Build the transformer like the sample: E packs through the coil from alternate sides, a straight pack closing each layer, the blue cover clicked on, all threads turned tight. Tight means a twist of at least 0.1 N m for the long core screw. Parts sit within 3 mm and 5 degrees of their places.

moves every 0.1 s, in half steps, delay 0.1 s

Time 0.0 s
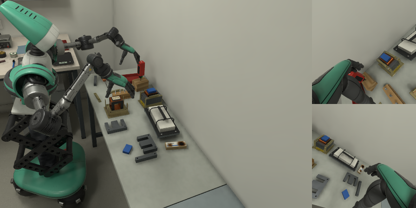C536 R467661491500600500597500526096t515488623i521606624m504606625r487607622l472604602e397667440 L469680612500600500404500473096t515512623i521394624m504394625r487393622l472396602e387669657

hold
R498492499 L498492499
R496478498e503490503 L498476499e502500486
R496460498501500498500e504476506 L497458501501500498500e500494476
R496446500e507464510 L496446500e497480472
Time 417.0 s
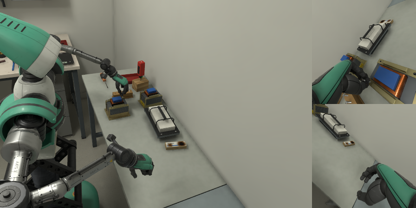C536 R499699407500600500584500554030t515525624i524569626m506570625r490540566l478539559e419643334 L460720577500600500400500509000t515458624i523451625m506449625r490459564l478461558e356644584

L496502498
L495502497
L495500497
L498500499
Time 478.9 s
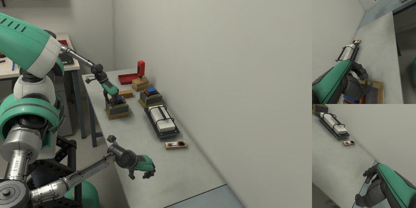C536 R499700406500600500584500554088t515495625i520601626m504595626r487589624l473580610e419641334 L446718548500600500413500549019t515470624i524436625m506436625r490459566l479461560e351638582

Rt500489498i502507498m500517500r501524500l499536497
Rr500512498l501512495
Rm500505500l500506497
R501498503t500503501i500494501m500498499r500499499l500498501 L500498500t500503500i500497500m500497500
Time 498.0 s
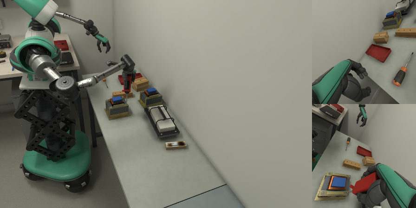C536 R469687559498600498500502600036t509520624i521569625m504572625r487573622l473568609e407656488 L410700693500600500400500503030t515476624i524431625m506431625r490459566l479461560e305637715

R502516501t509537487i499483495r501493498
Rt520539488i499490497
Rt523540487m499490497r500492498
R504500502500500500500t524540487
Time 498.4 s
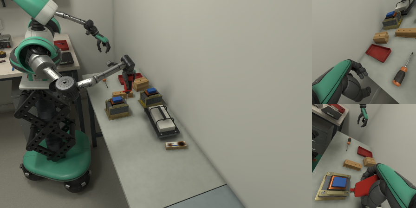C536 R468687559499600498499502600035t501519623i522565624m505572625r487575621l473568609e407656488 L410700693500600500400500503030t515476624i524431625m506431625r490459566l479461560e305637714

R502500501t525540487
Rt525540486i499489497m499489497r500492498
Rt525541486
Rt526541486
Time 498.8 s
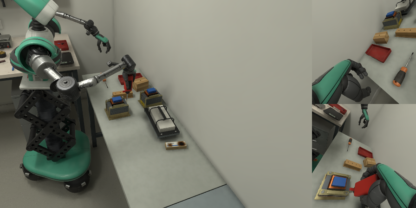C536 R469687559499600498497501600035t504519623i522566624m506572625r487575621l473568609e408656488 L410700693500600500400500503030t515476624i524431625m506431625r490459566l479461560e305637714

R500500500500498500500
R500498496497482501500
R502496492497468501500i498487496m498488496
R501494494500462500500t523539485i498484495m498487496
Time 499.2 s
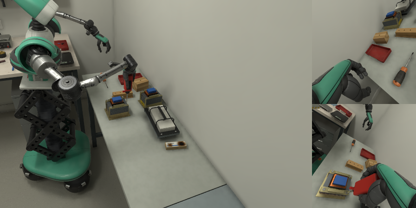C536 R469687558498600497481502598036t510521624i522570625m505573625r486574621l473568609e411656491 L411700693500600500400500503030t515476624i524431625m506431625r490459566l479461560e305637715

R501494494500462500500
R500494496498462499500t517537485i498480494
R499492497498466499500
R498492499498470499500t510536486i498477493
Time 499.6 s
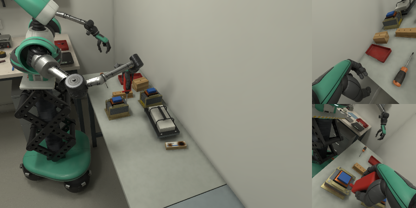C536 R469687558499600497453502588035t522522624i521572625m504571625r487569620l473568609e415657498 L411700693500600500400500503030t515476624i524431625m506431625r490459566l479461560e305637715

R498490499498476499500t507536486
R497490501498484499500t504535487m500490497r500498500
R497488501498490499500t502535487
R496484500t500534487r501499501
